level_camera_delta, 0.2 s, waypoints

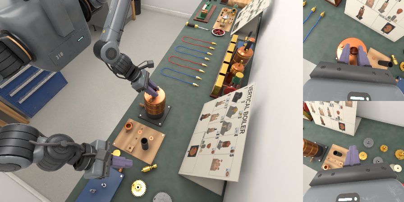R -90 521 120, 71 71 3, 6 -1 -100, 0. L 3 589 459, 64 77 -7, -12 0 -99, 25. Base. Camera 779, -2 82 57, 100 2 0

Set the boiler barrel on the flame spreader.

R501500500 L500497500500500500475 B500500500
